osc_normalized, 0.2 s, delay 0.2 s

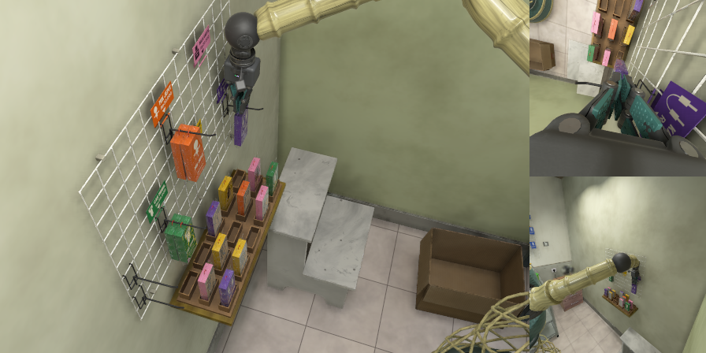R 889 -496 370, 6 -1 -100, 97 -23 6, 3. Base. Camera 740 496 1301, 5 -62 -78, -100 -8 0

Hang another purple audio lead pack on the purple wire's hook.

[-0.001, 0.000, 0.009, 0.000, 0.000, 0.000, 0.75, 0.000, 0.000, 0.000]
